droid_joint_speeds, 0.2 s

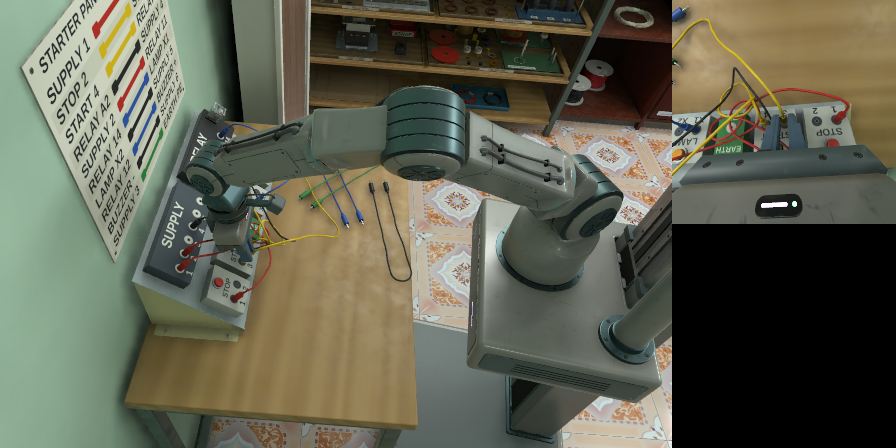R joints -34 53 -37 85 32 63 -19, 606 108 895, -15 -3 -99, -14 99 -1, 10. Torso joints 536. Base. Camera 366 653 1692, 9 -63 -77, -98 -20 6

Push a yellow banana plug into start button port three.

[0.00, 0.01, 0.00, -0.01, 0.00, 0.01, 0.00, 1.00, 0.001, 0.000, 0.000, 0.00]
